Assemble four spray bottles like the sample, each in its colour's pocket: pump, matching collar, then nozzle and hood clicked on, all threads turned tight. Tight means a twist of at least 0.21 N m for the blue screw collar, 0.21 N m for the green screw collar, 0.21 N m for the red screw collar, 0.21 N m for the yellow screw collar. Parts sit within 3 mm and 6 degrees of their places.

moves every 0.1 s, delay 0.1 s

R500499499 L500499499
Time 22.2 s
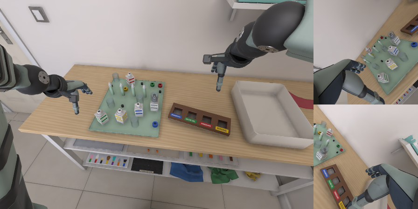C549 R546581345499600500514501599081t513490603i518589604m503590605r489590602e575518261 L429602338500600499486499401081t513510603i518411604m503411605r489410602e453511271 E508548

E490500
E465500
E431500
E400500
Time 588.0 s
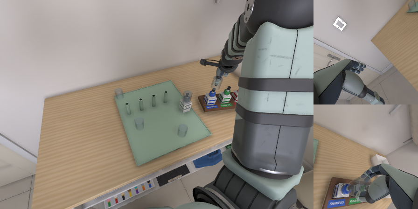C549 R564610377499600500547501588034t512514604i520560605m505560605r491535547e537516301 L373602269501600500554499416081t513510603i518411604m503411605r489410602e435511233 E467548

R499499498
hold
hold
hold
R500508500501499501500
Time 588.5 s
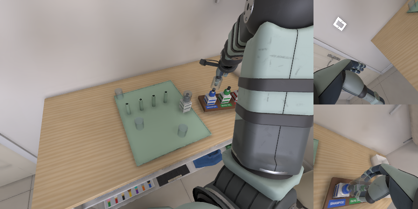C549 R564610377499600500547501588034t512513604i520560605m505560605r491535547e537516301 L373602269501600500554499416081t513510603i518411604m503411605r489410602e435511233 E467548

R500518501
R500526500
R500528500
R500523499
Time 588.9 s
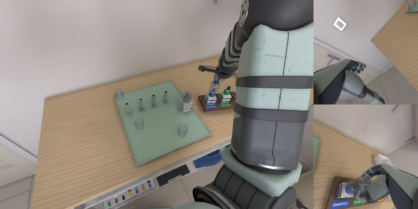C549 R564618377498600500546501589034t512513604i520560605m505560605r491535547e538519305 L373602269501600500554499416081t513510603i518411604m503411605r489410602e435511233 E467548

R500515499
R500506498
hold
hold
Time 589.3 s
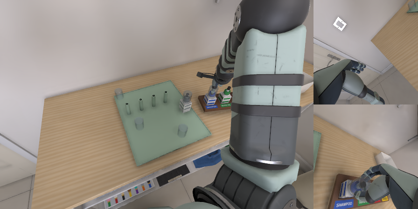C549 R564624377498600500546500589034t512513604i520560605m505560605r491535547e539522309 L373602269501600500554499416081t513510603i518411604m503411605r489410602e435511233 E467548

R500499499
Rt501514498i499493498m500493498r500501500
Rt500505500i500498500m500498500
Rt500499500i500501500m500501500r500499500
Rr500499500
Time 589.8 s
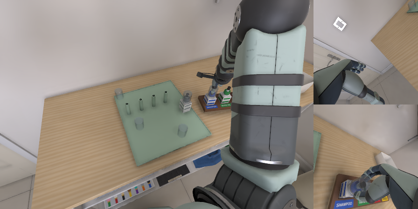C549 R564624377498600500546500589036t511512605i520560606m505561606r491536547e539522309 L373602269501600500554499416081t513510603i518411604m503411605r489410602e435511233 E467548

Ri500501500m500501500
Rt500499500i500501500m500501500
R500498499t500498500i500503500m500503500
R500490499t501494500i500508500m500508500r500500502
R499481498t501492500i500511500m500511500r500499504
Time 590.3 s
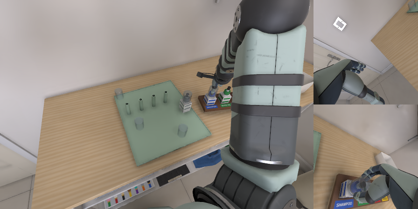C549 R564624377498600500546500589040t511511605i520562606m505563606r491535547e539522309 L373602269501600500554499416081t513510603i518411604m503411605r489410602e435511233 E467548

R495475492500502500500t501494500r500499506
R489474485500505500500t500498500
R477480473500510500500r500500504
R467489461500515500500t500501500r500500503
